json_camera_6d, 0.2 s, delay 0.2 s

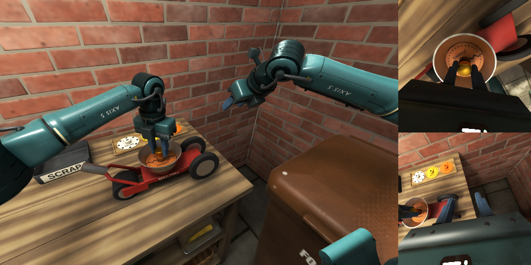R 109 -89 512, -30 25 92, 90 -25 36, 48. L -126 59 511, -1 82 57, 95 19 -26, 31. Base. Camera 478, 0 -82 -57
{"right": {"position": [0.109, -0.089, 0.512], "rotation": [-0.324, -0.934, 0.152, 0.897, -0.252, 0.363], "gripper": 0.048}, "left": {"position": [-0.126, 0.059, 0.511], "rotation": [0.326, -0.541, 0.775, 0.945, 0.192, -0.264], "gripper": 0.031}, "base": [0.000, 0.000, 0.000]}

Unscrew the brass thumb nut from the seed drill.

{"right": {"position": [0.109, -0.090, 0.512], "rotation": [-0.324, -0.934, 0.152, 0.897, -0.252, 0.363], "gripper": 0.048}, "left": {"position": [-0.125, 0.059, 0.511], "rotation": [-0.532, -0.490, 0.691, 0.847, -0.294, 0.443], "gripper": 0.000}, "base": [0.000, 0.000, 0.000]}
